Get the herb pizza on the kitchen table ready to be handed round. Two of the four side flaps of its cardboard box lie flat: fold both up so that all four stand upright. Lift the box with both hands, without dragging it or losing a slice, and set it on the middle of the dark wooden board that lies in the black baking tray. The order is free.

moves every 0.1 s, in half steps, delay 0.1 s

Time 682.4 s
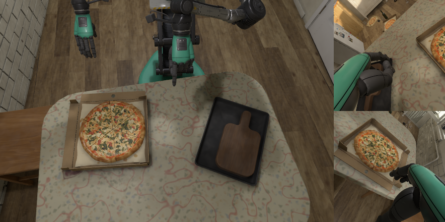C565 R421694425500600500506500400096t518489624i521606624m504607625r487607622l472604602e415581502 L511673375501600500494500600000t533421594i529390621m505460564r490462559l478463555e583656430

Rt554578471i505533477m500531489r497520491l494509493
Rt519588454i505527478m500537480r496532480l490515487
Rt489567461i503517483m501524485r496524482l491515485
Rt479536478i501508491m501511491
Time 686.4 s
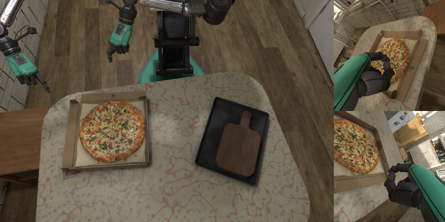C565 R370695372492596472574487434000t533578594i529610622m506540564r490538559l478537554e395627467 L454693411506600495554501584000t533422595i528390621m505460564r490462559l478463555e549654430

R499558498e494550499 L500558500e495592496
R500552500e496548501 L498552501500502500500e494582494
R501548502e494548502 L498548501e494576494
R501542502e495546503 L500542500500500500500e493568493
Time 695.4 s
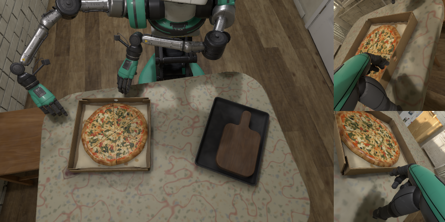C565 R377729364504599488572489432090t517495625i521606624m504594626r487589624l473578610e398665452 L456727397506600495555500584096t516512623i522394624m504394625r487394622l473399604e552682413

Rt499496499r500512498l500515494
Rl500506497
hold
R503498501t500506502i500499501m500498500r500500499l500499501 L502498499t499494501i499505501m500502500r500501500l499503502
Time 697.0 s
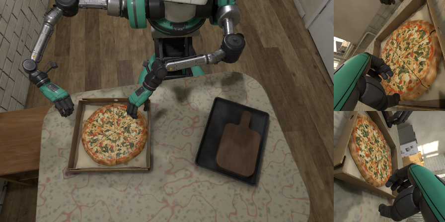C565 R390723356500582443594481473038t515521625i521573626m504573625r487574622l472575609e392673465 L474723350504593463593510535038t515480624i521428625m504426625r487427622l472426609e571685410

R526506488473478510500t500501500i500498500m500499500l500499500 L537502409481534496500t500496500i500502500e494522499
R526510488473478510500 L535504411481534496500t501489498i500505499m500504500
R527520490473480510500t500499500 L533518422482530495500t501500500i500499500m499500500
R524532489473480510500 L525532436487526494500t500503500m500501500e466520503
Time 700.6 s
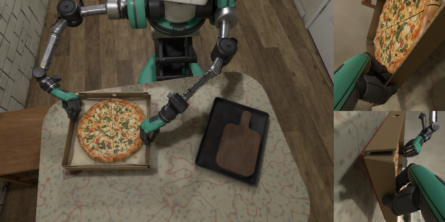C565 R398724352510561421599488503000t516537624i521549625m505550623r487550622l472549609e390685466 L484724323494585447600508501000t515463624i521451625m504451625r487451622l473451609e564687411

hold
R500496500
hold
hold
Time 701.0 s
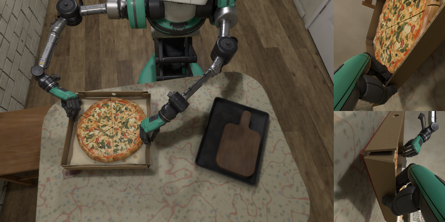C565 R398724352510561421599488503000t516537624i521549625m505550623r487550622l472549609e390685466 L484724323494585448600508501000t515463624i522451625m504451625r487451622l473451609e564687411

R501494502 L499494503
R501494502 L499494503
Rm499495498r501493497
hold
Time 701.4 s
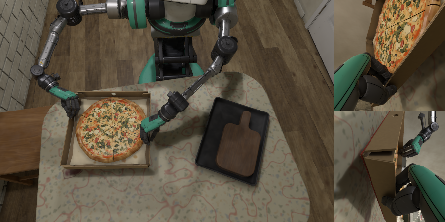C565 R398723352510561421599488503000t516537624i521549625m505550623r487550622l472549609e390684466 L483724323494585447600508501000t515463624i522451625m504451625r487451622l473451609e564687411

hold
R522496497503498498500 L520496501503498498500
R543496493506498498500r502493496 L542496502506496498500
R568498487506496498500 L570494502504494499500t504466482i498514492r501506497
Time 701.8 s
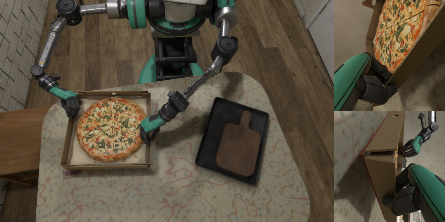C565 R400723352510562422599488503000t516537624i521549625m503550624r487549622l472549609e390685466 L485724323495585448600507501000t515463624i522451625m504451625r487451622l473451609e564687410

R586496482502494499500 L591496505503494501500
R598496479499492498500 L603498505502492499500e599498505
R600496481500492500500 L605498503501492502500e595496510
R598496479500494500500 L602496503501492502500e586498515
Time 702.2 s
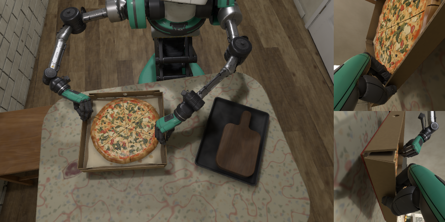C565 R416723349514563424599487507000t516537624i521549625m503550624r487549621l472549609e391697463 L502724324497586450600506506000t515463624i520451624m504451625r487451622l473451609e581687410

R600496481500494500500 L602496503500492500500e580502520
R600496481499492498500 L600496504500492500500e575500523
R598496482499492498500 L600496504503492501500e570502526
R600498481499492498500 L600498504503492501500e563504528
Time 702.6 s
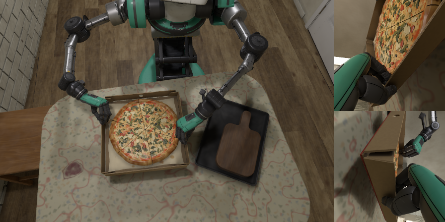C565 R436723344517564425598488512000t516537624i521549625m503550624r487549621l472549609e394704457 L523723324500586449599507511000t515463624i520451624m504451625r487451622l473451609e598687414

R600498481499494498500 L600496504500492500500i500514494r502507496e560504530
R601496482499494498500 L600496504500492500500e557502532
R601496482499492498500 L600496504501492502500e552504533
R600498481500492500500 L599496502501492502500e548504533
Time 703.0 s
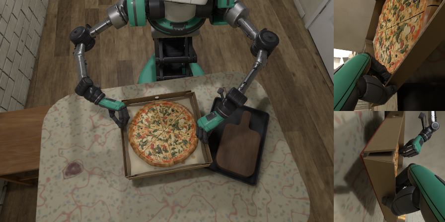C565 R459723340522563426598487518000t516537624i521548625m503550624r487549621l472549609e402712445 L547723325503586450598506517000t515463624i520451624m504451625r488451622l473451609e614688422

R600498481500492500500 L599496502500492500500e545504533
R601498482499494498500 L600496504500492500500e540504529
R601500482501494497500 L600496504500490500500e537504531
R601498482501492497500 L599494502500490500500e531502530
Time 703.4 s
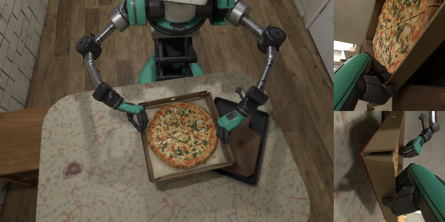C565 R479723335525563427597488523000t516537624i521548625m503550624r487549621l472549609e411716434 L568724325506586450597506522000t515463624i520451625m504451625r488450622l473451609e622689429

R601498482499492498500 L598496503500492500500e527502528
R601500482500492500500 L598496503501492502500e525502524
R601498480500494500500 L598496503501492502500e522502524
R602498481499494498500 L599496502498492501500e519502521
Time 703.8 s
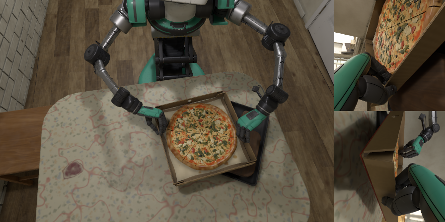C565 R499723331530564429595488529000t516537624i521548625m503550623r487549621l472549609e423717423 L589724325508587451596506527000t515463624i520451624m504451625r488450622l473451609e628690434

R601498482499492498500 L598494503498492501500e515498516
R601498482499492498500 L598496503500492500500
R601500482502492499500 L595496503500492500500
R598500482501494497500 L592500502500492500500
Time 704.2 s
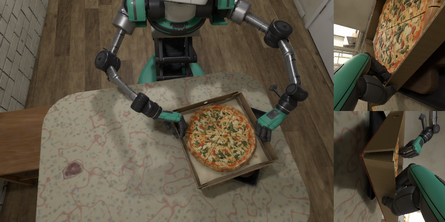C565 R520723327533563430593488534000t516537624i521548625m503550623r487549621l472549609e437715414 L609724326511587451595506532000t515463624i520451624m504451625r488450622l473451609e630690437

R590504484499494498500t503532484r502492496 L585502502500492500500
R567512490 L562506503500494500500
R542516494499498498500 L537512502
R519524500 L514520500t504466482i500512494r501507496
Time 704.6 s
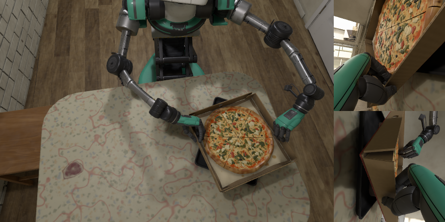C565 R536724324536563432592488537000t516537624i521548625m503550623r487549621l472549609e449714410 L625725326513587452593506536000t515463624i520451624m504451625r488450622l473451609e630691437

R507528500 L502526499498498501500
R501528502 L496524501
R502522503502500499500 L497518502i496510495
R501512504 L497506502
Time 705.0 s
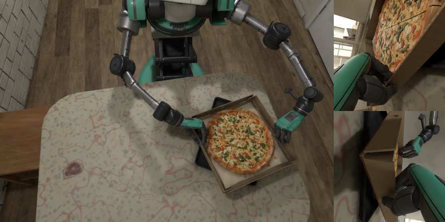C565 R538729323536563431592487537000t516537624i521548625m503550623r487549621l472549609e450716411 L627730326513586451593506537000t515463624i525452624m504451625r487450621l473451609e630693437

hold
hold
hold
R500500500t501517494i499491496m501498499r501496498 L496498501t502482493i498506498m500505497r501504498
Rt500501500i500499500m500499500r500499500 Lt501500500i501500500m500501500r500501500
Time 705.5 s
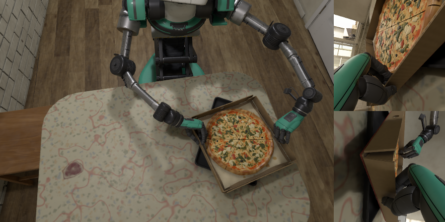C565 R538731323536563432592487537000t516536624i521548625m504550623r487549621l472549609e450716411 L627731326513586451593506537000t515463624i522451625m504450625r487450622l473451609e630694437

R500498500t500499500i500501500m500501500r500501500l500501500 L496496501t500501500i500499500m500499500r500499500l500499500
R498496501t500499499i500502500m499502500r500502500l500502500 L497496499t500501500i501498500m500498500r500498500l500498500
R498494501t500500499i500504500m500503500r500503500l500503500 L500492500t500500499i500497500m500497500r500497500l500497500
R498488501t500499499i500504500m500504500r500503500l500504500 L501486502t500501499i500497500m500497500r500497500l500496500
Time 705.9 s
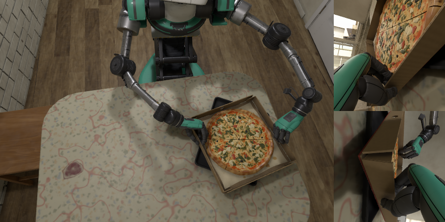C565 R538730323537563432592487537002t516533624i521548625m503551624r487550622l472550609e450716411 L626731326513586451593507537002t515467624i523450625m504449626r487448622l473450609e630694437

R498474501t499494500i500517500m500510501r500511500l500510500 L499474503t500507500i500489501m500488500r500489500l499489500
R498460501t499487500i501524499m500513501r500516500l499518500 L499460503t500512500i500484500m500488499r500484500l499482500e502478496
R498444501t499490500i500519499m500513501r501512500l500513500 L500442500t500509501i499486501m500488500r501488500l500485500
R497434502t500496500i500509500m501509501r500509500l499511500 L501430504t500503500i499491500m500492500r501492500l501490500
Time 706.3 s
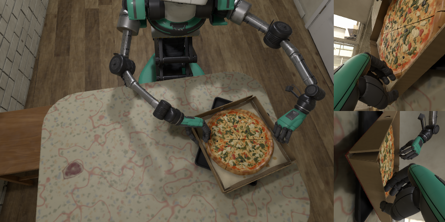C565 R538723323537563432592487537030t515522624i522569625m503565625r487565622l472566610e450713409 L626723326513586451593507537026t515476624i522434625m504436625r487433622l472432610e630690437

R491422515t500502501i499501501l501505500 L493422519
R482420535t500503500r500503500 L489420538t500499500i499499500l500498500
R474428552t500502500 L482428557
R473442558 L480442561
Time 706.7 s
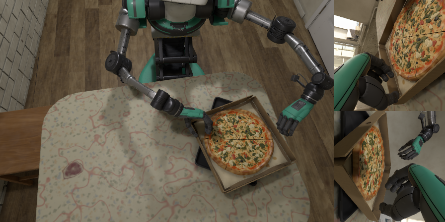C565 R535707330537563432592487537030t515524624i521570626m504569625r487570622l473571610e444708409 L624708333513586451593507537030t515476624i521431625m504431625r488430622l472429610e634685443

R483468540 L487468542
L494488516
R500502500 L498500501503500501500
hold
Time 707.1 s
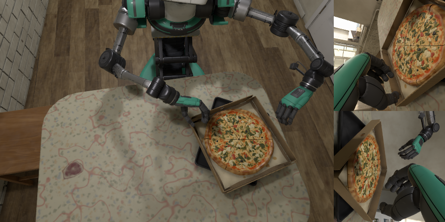C565 R532703335537563432592487537030t515524624i521570626m504569625r488570622l473571610e440707410 L622704338513586451593507537030t515476624i521431625m504431625r488430622l472428610e637685447

hold
hold
hold
R500500500 L500502500
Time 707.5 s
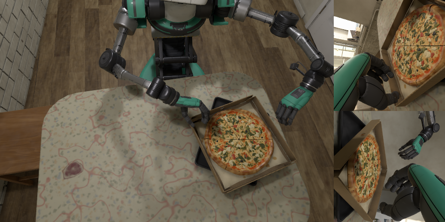C565 R532703335537563432592487537030t515524624i521570626m504569625r488570622l473571610e440707410 L622703338513587452593507537030t515476624i521431625m504431625r488430622l472428610e637685447

hold
L500500500
R498500501 L500498500
hold
hold
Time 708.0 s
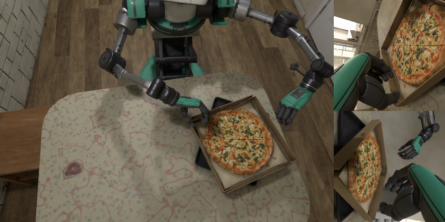C565 R532703335537563432592487537030t515524624i521570626m504569625r488570622l473571610e440708410 L622704338513587452593507537030t515476624i521431625m504431625r488430622l472428610e637685447

R500498500
hold
hold
hold
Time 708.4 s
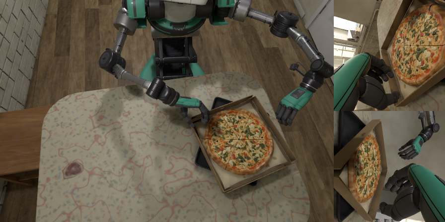C565 R532703335537563432592487537030t515524624i521570626m504569625r488570622l473571610e440707410 L622704338513587452593507537030t515476624i521431625m504431625r488430622l472428610e637685447

hold
hold
hold
hold
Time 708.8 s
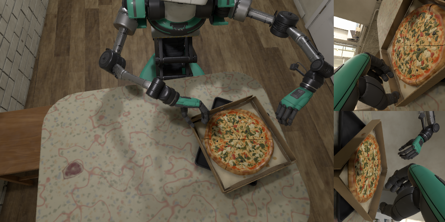C565 R532703335537563432592487537030t515524624i521570626m504569625r488570622l473571610e440707410 L622704338513587452593507537030t515476624i521431625m504431625r488430622l472428610e637685447

done
